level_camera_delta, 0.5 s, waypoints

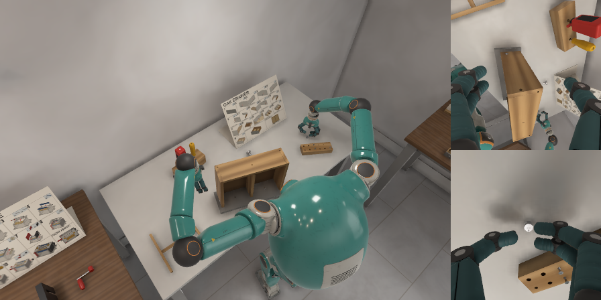R 484 1372 1144, 1 100 0, 93 -1 -38, 20, tips 0 -19 130, 12 18 131, -12 18 131. L -129 1066 656, 10 93 34, -29 -30 91, 110, tips 0 65 145, 12 -63 147, -12 -63 147. Base. Camera 1403, -1 80 60, 100 2 0

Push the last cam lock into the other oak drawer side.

R500534496500500500499t500500500i500499500m500500500 L500500500500500500501t500500500i500500500m500500500
